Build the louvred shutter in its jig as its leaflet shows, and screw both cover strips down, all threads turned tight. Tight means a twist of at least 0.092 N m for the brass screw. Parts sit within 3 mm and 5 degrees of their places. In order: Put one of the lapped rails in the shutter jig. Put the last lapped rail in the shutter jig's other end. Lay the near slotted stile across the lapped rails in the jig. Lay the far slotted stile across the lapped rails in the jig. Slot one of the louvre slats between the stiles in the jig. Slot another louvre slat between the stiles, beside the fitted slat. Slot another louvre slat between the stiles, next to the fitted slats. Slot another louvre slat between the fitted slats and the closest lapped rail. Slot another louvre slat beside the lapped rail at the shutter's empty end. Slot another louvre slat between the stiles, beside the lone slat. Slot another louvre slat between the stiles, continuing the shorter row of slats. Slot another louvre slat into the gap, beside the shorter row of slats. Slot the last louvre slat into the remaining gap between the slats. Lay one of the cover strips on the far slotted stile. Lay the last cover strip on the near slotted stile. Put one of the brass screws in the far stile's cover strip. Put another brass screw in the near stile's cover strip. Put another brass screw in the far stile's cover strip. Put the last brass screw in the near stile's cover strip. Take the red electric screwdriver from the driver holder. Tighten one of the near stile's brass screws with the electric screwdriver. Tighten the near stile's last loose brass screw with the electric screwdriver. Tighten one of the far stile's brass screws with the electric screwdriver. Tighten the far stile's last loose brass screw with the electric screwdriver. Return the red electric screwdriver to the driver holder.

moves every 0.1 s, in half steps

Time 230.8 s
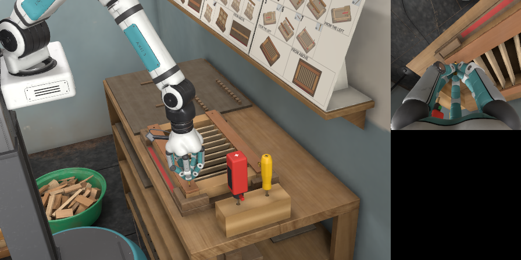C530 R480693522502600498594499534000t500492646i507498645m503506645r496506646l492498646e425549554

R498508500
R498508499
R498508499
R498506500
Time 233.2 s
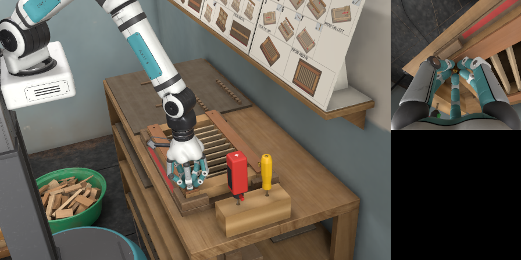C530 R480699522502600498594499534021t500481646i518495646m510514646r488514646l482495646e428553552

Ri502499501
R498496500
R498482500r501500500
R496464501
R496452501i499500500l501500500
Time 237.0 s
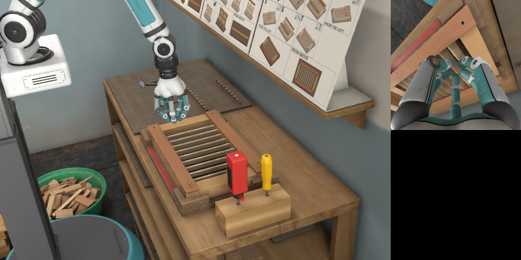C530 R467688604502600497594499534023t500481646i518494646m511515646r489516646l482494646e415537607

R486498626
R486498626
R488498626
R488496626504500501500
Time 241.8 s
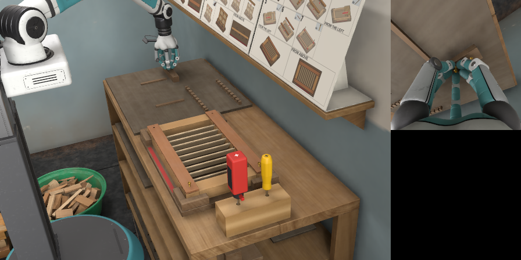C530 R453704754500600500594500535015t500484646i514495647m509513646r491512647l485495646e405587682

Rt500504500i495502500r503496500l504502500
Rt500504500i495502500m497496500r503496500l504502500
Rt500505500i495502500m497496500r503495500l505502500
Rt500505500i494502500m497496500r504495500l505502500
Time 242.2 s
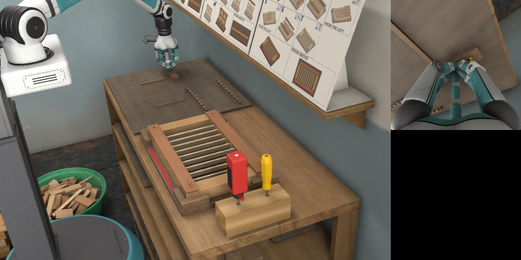C530 R453704754500600500594500535007t500489647i511497648m507510647r493509648l489497647e405587682

Rt500505500i495501501m496495500r501498499l506502500
Rt500502499i495502497m498497498r504495497l504501498
Rt500506495i489503492m494492493r508490492l510503493
Rt500510493i484505488m491487489r511485489l515504489
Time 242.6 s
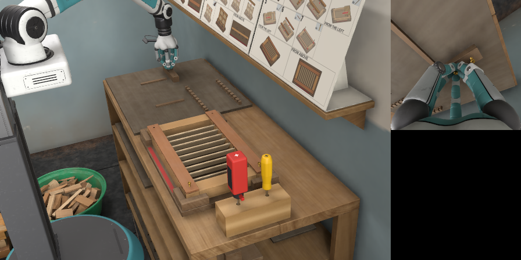C530 R453704754500600500594500535000t500492646i507498647m505506646r495506647l492498646e405587682

R499492496t500510494i485505489m491488490r510486489l515504490
R499482496t500508495m493490492l513504491
R499462496r509488490
R497438497
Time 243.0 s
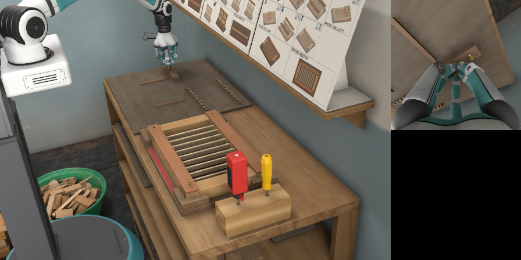C530 R453699753500600500594500535000t500492645i507498646m504506645r496506646l493498645e405584681

R505424478m493491493
R520426444
R533444410
R540468388
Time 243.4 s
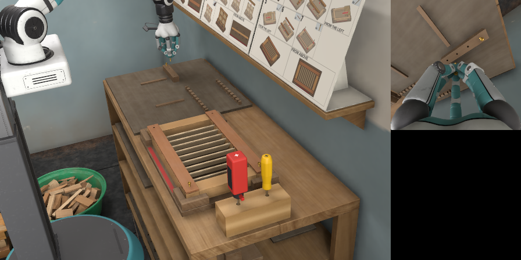C530 R458686740501600500594499535000t500492645i507498646m504506645r496506646l493497645e406568674

R542486379
R542492379
R542492379
R542490379
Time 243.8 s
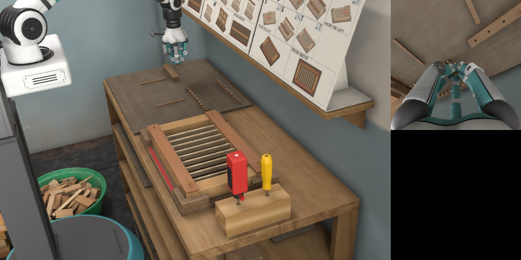C530 R468685715500600500594500535000t500492645i507498646m504506645r496506646l493497645e410557662

R542490379
R542490379
R542492379
R542492379
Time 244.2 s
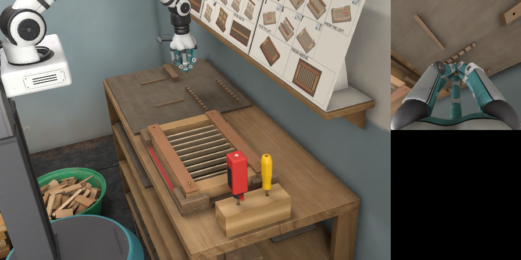C530 R477683689500600500594500535000t500492645i507498646m504506645r496506646l493497645e415550650

R544492379l512505492
R544490379
R542490379
R542490379
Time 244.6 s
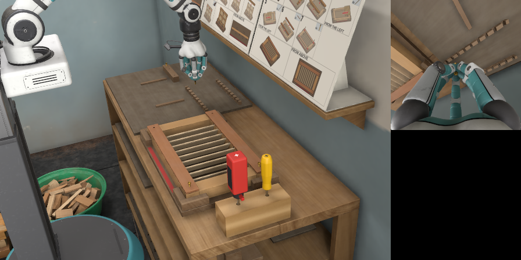C530 R486682664500600500594500535000t500492645i507498646m504506645r496506646l493498645e419547637

R542492379
R542492379
R542498381
R540506388
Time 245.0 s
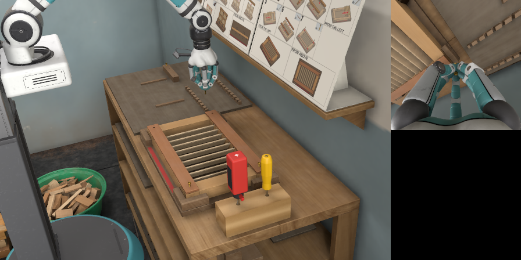C530 R496681639500600500594500535000t500492645i507498646m504506645r496506646l493498645e423547625

R529524413
R518542446
R507546476
R500534492
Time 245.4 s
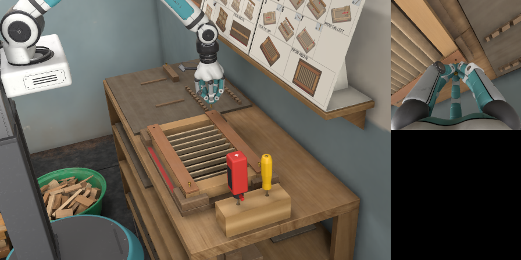C530 R499690629500600500594500535000t500492645i507498646m504506645r496506646l493498645e429552619

R500516498
Rm494491494r509487490
R498500500
hold
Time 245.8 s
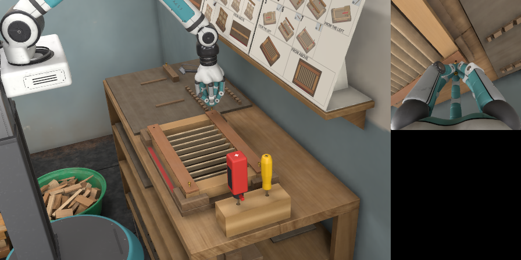C530 R499691629500600500594500535000t500492645i507498646m505506645r496506646l493498645e430554619

hold
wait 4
R498502499
R500506498501500498500
R500510498503500495500
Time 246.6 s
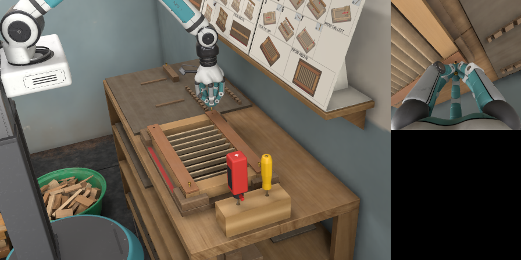C530 R499692629501600500594499535000t500492645i507498646m504506645r496506646l493498645e430554619

R500508498
R500508498501500498500
R500508498
R498508499
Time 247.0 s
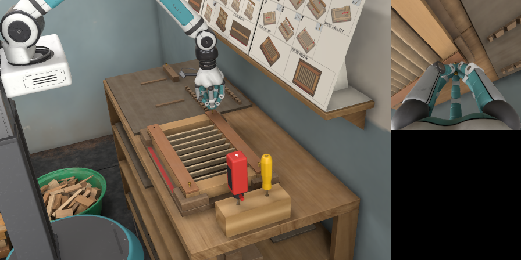C530 R499694629503600501594497535000t500492645i507498646m504506645r496506646l493498645e430555619

R498506499
R498508499
R498508499
R498508499
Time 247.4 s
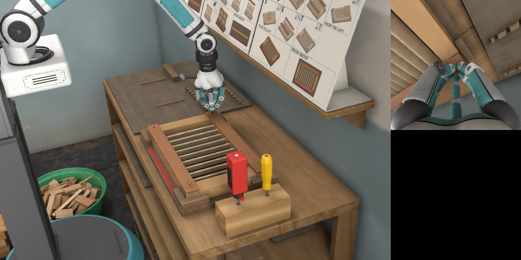C530 R499696629503600501594497535000t500492645i507498646m504506645r496506646l493498645e431556619

R500508498
R500508500
R500506500
hold
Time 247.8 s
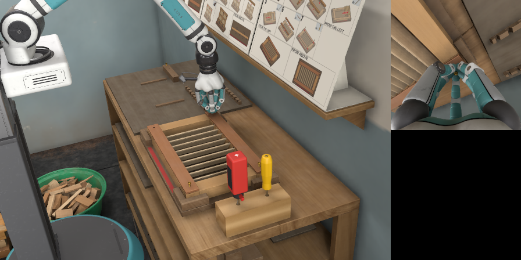C530 R499698629503600501594497535000t500492645i507498646m504506645r496506646l493498645e432558619

hold
R498498499r509486489l511505492
hold
Rt500504498i492503495m497496497r505493495l506503496
Rt500501500i499500500m500500501r501500500l501500500
Rt500499500i501500500m500501500r500501500l499500500
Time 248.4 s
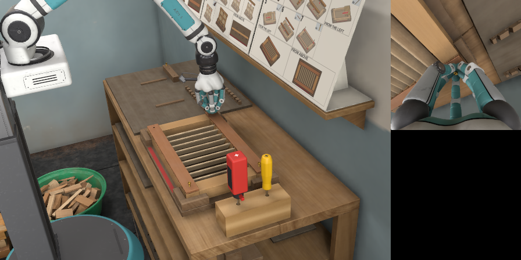C530 R499698629503600501594497535001t500492646i508497647m505507646r495507647l492498646e432558619

Rm500501500
Rt500499499i501500499m500500499r500500499l499500499
Rt500499499m501501499r499501499
Rt500495500i505498500m503504500r497504500l495498500
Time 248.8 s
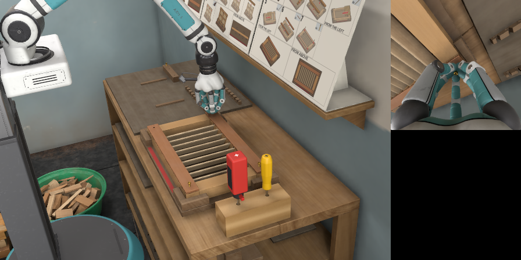C530 R499698629503600501594497535003t500490645i509497646m506508645r494508646l491497645e432558619

Rt500491501i510497500m507508500r492509500l491497501
Rm506507501r493507500
Rm504505501r496505500
Ri503499501
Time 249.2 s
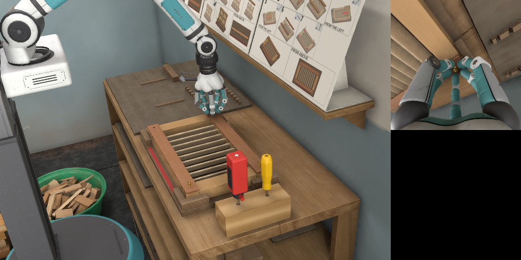C530 R499698629503600501594497535022t500481646i518494646m512515646r488515646l482494646e432558619

hold
R498494499
R498484499i499500500
R497468505
R493448514
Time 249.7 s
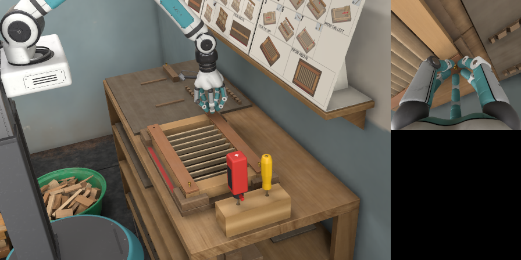C530 R499695629503600501594497535022t500481646i518494647m512515646r488515646l482494646e431555619

R481450543
R468468581
R460488610
R456496619
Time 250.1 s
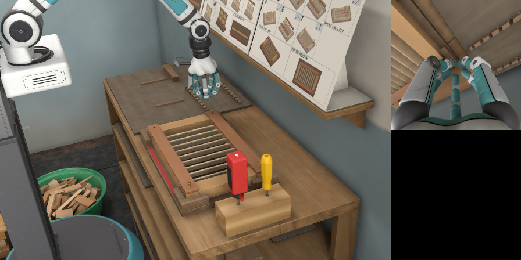C530 R493688644503600501594497535022t500481646i518494647m512515646r488515646l482494646e425550627

R454496620
R453496618500500502500
R453496618
R454498620
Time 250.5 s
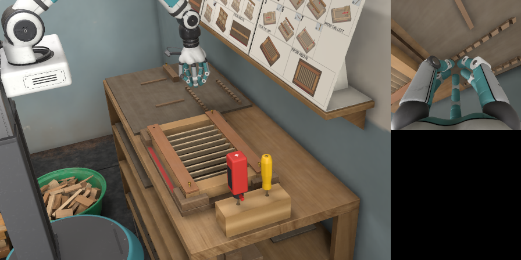C530 R484688670502600500594498534022t500481646i518494647m512515646r488515646l482494646e420550640

R454496620
R455496617500500502500
R455496617
R455498617
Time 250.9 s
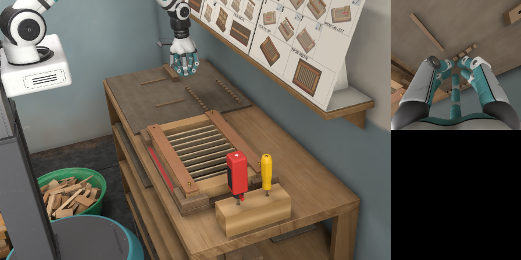C530 R474687696502600500594498534022t500481646i518494647m512515646r488515646l482494646e415553653

R455496617
R455496615
R455496617
R453498618500500502500
